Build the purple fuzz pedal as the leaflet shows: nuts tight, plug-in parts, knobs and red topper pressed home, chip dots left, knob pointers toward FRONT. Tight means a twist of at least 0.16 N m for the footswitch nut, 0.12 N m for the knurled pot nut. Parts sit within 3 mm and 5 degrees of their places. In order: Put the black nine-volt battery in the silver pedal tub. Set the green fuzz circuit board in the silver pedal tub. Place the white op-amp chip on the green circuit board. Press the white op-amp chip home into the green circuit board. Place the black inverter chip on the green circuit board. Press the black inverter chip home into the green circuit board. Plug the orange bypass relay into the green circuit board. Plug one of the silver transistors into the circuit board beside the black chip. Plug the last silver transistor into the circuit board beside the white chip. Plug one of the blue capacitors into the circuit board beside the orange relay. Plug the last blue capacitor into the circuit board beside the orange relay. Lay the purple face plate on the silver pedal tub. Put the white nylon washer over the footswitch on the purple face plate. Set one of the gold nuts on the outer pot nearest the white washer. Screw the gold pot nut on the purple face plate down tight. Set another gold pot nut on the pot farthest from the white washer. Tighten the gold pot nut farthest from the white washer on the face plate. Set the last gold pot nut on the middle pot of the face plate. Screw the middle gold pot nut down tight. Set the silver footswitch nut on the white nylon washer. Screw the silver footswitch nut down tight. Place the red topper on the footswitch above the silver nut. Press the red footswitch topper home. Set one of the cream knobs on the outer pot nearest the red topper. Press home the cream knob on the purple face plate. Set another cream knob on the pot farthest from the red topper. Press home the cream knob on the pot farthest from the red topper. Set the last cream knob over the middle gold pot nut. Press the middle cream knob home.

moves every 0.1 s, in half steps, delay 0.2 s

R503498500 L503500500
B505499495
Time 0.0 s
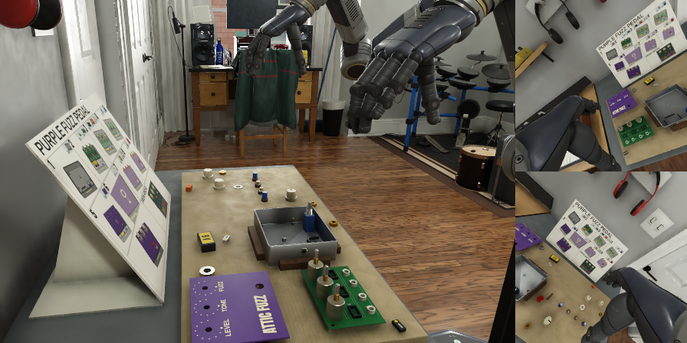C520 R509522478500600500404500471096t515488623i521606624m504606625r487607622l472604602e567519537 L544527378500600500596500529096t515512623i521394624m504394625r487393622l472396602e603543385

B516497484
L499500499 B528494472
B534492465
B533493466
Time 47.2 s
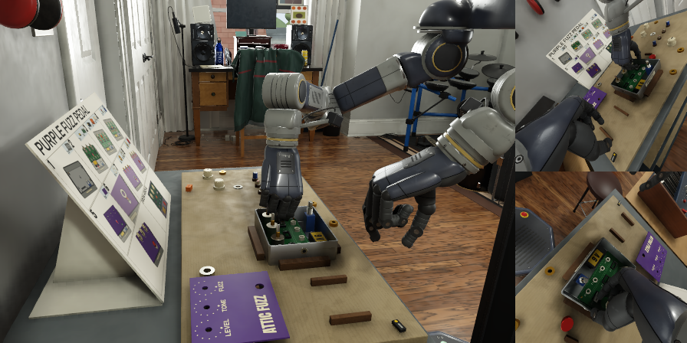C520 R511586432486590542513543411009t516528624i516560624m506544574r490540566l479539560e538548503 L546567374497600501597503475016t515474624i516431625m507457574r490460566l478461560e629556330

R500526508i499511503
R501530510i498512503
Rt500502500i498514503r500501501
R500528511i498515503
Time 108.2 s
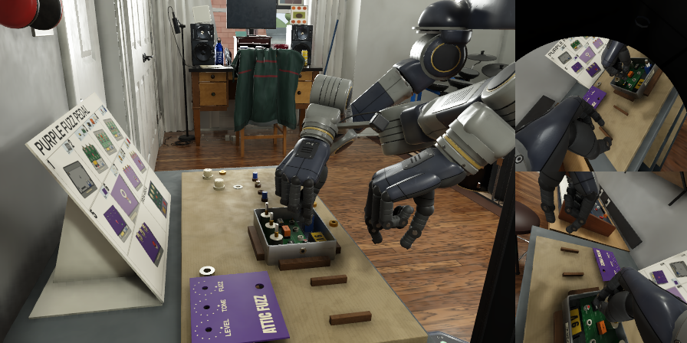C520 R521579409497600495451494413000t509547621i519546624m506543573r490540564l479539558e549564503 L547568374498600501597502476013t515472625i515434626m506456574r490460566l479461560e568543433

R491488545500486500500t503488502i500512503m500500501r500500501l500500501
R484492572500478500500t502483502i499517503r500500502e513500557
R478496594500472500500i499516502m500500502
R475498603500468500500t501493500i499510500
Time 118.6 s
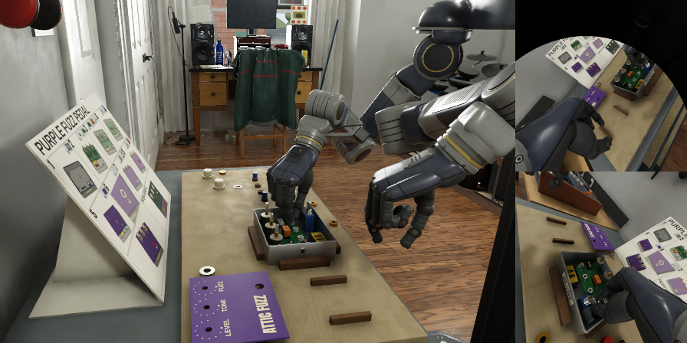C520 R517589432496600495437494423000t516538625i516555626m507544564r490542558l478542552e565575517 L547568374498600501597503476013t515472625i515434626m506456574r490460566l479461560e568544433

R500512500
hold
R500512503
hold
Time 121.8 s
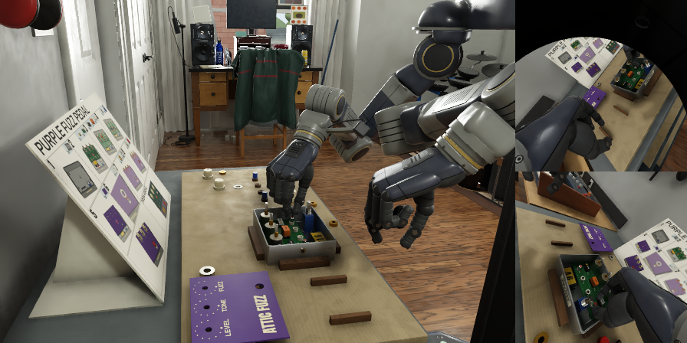C520 R517585432496600495436494423004t515533624i516560626m506544573r490540565l479539559e563573517 L547568374498600501597502476013t515472625i515434626m506456574r490460566l479461560e568544433

hold
Rt500505500i500494500
R501502501
Ri500494500
Rt500504500i501494499
R503500500t500504500
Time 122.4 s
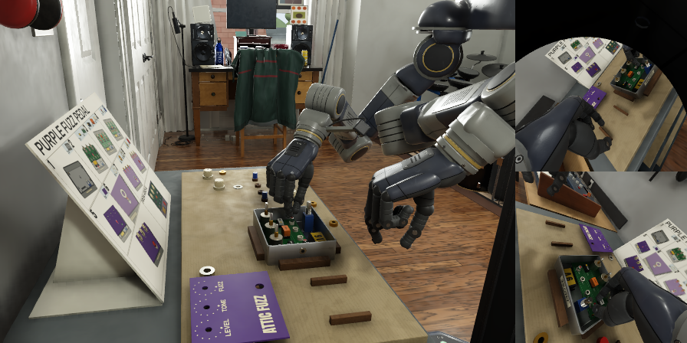C520 R517585432496600495436494423000t515537624i516556626m506543574r490540566l478539560e563573517 L547568374498600501597502476013t515472625i515434626m506456574r490460566l479461560e568544433

R503502500t500504500
R501502499t500503499i500496499
R501504499t501504498i501494498m500500498r500500498l501501498
R503506500t501504498m500500497r500500497l501500497
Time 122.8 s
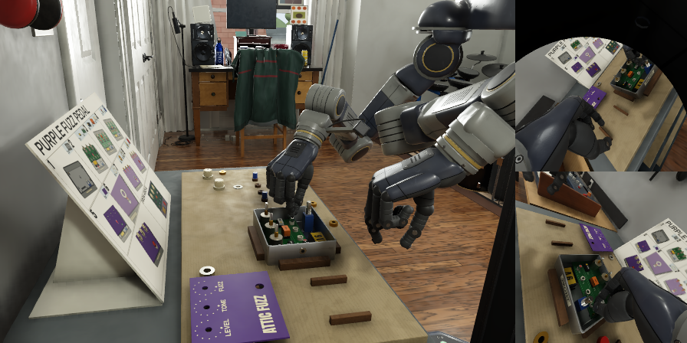C520 R517586432496600495436494423000t515540625i517552626m506543574r490540566l478539560e563574517 L547568374498600501597502476013t515472625i515434626m506456574r490460566l479461560e568544433

R503508500m500500497r500500497l501500497
R501508501t501509497i502491497m500500497r500500497l500500498
R501512501t501514496i502486495m500500497r500500497l500500498
R503514500t501515495i502485494m500500497r500500497l500500498
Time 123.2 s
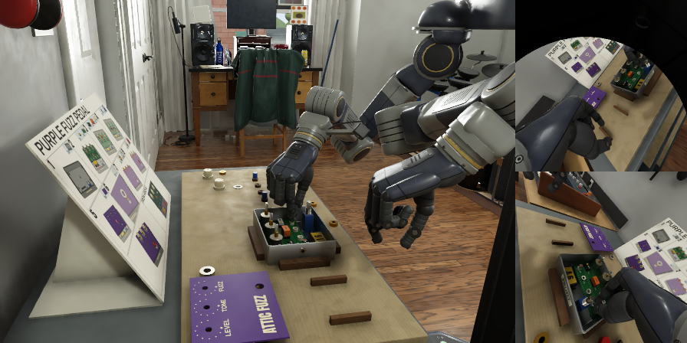C520 R517587432496600495436493423000t515540624i517551625m506544571r490540563l479539557e564574517 L547568374498600501597503476013t515472625i515434626m506456574r490460566l479461560e568544433

Rm500500497r500500497l501501498
Rt502514495i502487495m500500497l501501498
R500506500t502515494i502486494m500500497r500501498l500501498
R500500500t502515495m500500497r500501498l500500498
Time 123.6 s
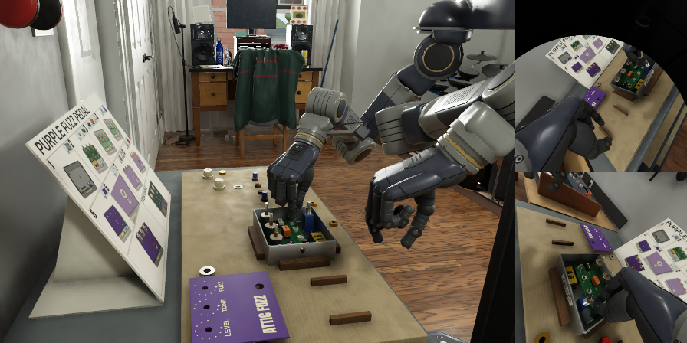C520 R517587432495600495437493423000t514540624i517550625m506544567r490540560l479540554e565574517 L547568374497600501597503476013t515472625i515434626m506456574r490460566l479461560e568544433

R500494500m500501498l500501498
R501486501r499501499
R503478500m500501499r499501499l500501499
R503470500
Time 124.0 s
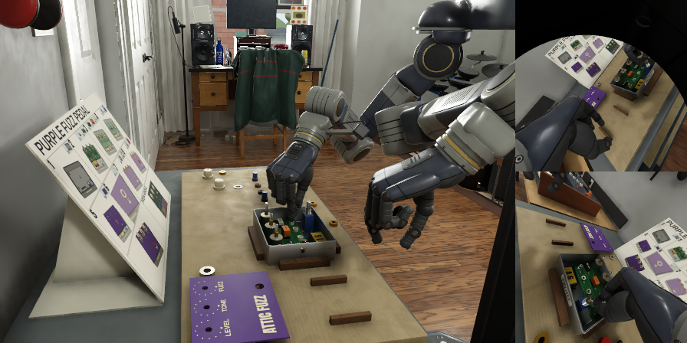C520 R517587432496600495436494423000t514541624i517550625m506544564r491541557l479541552e564574517 L546568374498600501597502476013t515472625i515434626m506456574r490460566l479461560e568544433

R503466500r500501499
R501470499
R501482499r500501499
hold
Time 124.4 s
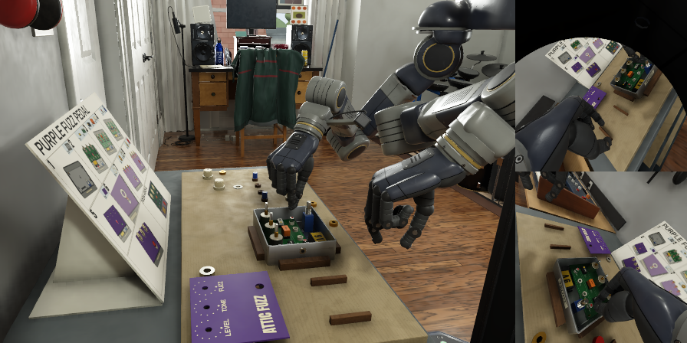C520 R517581432496600495436494423000t514541624i517550625m506545563r490542556l478542551e560572516 L547568374498600501597502476013t515472625i515434626m506456574r490460566l479461560e568544433

Rt502513495i502487495m500500499r500501499
Rt501504499i501497499l500501499
R500498508500496500500t501502498i501498499m501500500l500501500
R491492528500488500500t501497499i500503500m500499504r500499503l501499502e501492524
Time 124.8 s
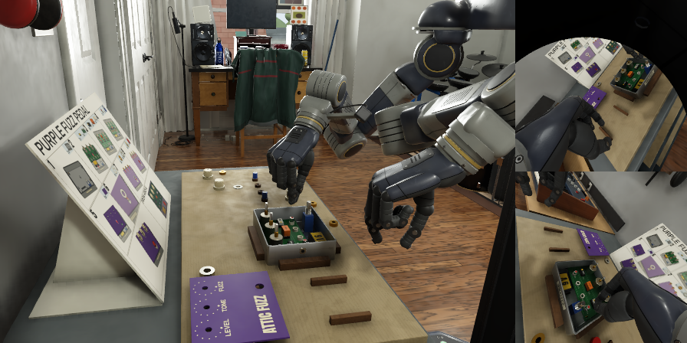C520 R517579432496600495436494423000t514541624i517551625m506545562r490543556l478542551e559570516 L547568374498600501597502476013t515472625i515434626m506456574r490460566l479461560e568544433

R482488554500478500500t501491500i499511501m500501507r500496505l501497505e505488540
R472492580501468499500t500488500i498514500m500499510r500499507l501498505e512486550
R466498597503460497500m500499508r500499505
R465502601503456500500t500496500m500499504l500500502
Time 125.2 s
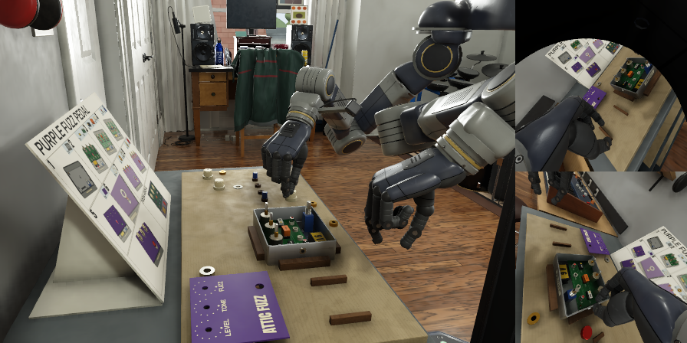C520 R514577440497600495446494416002t515535624i516558626m506545568r490540559l479540554e560569521 L547568374498600501597502476013t515472625i515434626m506456574r490460566l479461560e568544433

R466508594503458500500m500500502r500500502l500500502
R474518579501466499500r500500502
R482528556501474499500r500500502l500500502
R491530531503486500500r500500502
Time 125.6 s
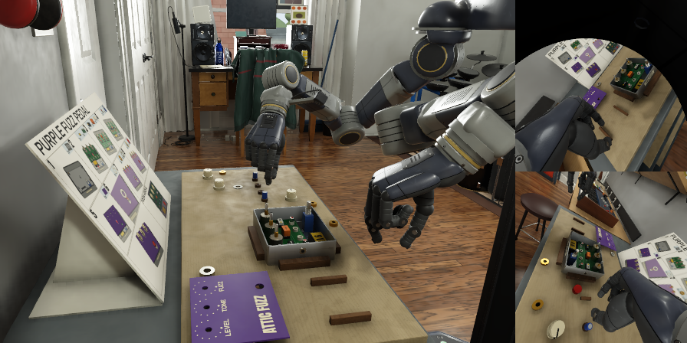C520 R506579462499600496474496403011t515528624i515566625m507544574r490541564l479540557e562566531 L547568374498600501597503476013t515472625i515434626m506456574r490460566l479461560e568544433

R497526511503494500500
R501514501501498501500
Rl501499501
R501498499t500501500
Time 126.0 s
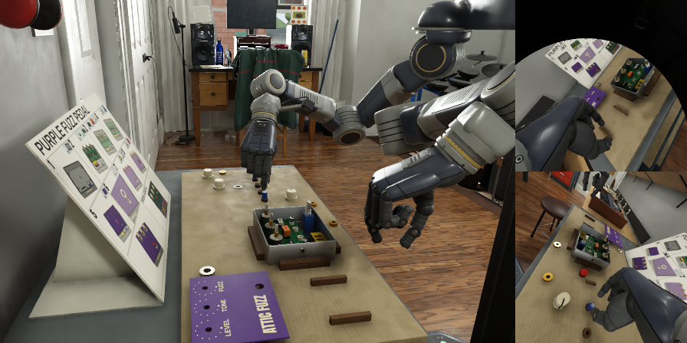C520 R503585468500600497484497401012t515528624i515566625m507544575r490541566l478540559e564566533 L547568374498600501597502476013t515472625i515434626m506456574r490460566l479461560e568544433

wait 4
R503498497
hold
hold
hold
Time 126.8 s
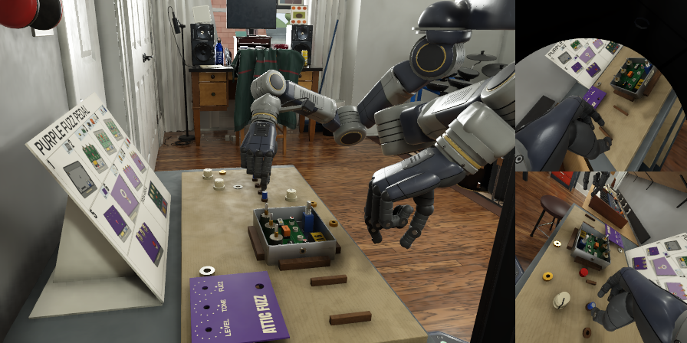C520 R503585468499600497484497401011t515529624i515566625m507544575r490541566l479539560e564566532 L547568374498600501597502476013t515472625i515434626m506456574r490460566l479461560e568544433

R501504499
R501510501
R501516501
R501520499e504502501
R501518499
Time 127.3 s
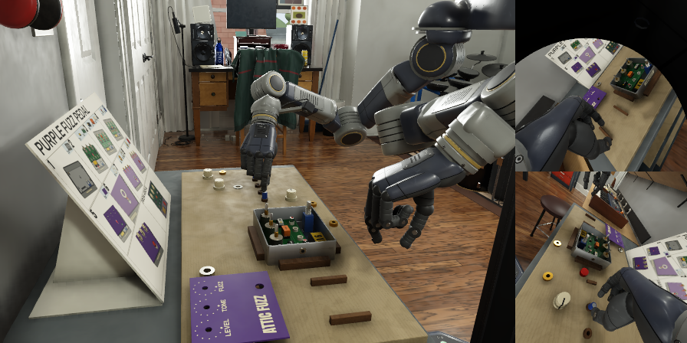C520 R503586468499600497484497401011t515529624i515566625m507544575r490541566l479539560e564566532 L547568374498600501597502476013t515472625i515434626m506456574r490460566l479461560e568544433

R503512500
R501508499
R501506499
hold
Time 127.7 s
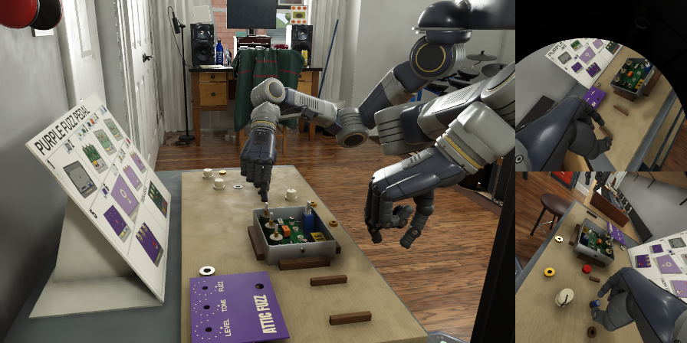C520 R503590468499600497484497401011t515529624i515566625m507544575r490541566l479539560e566567532 L547568374498600501597502476013t515472625i515434626m506456574r490460566l479461560e568544433

hold
hold
Rt500503500i500496500
hold
Rt500503500i500496500
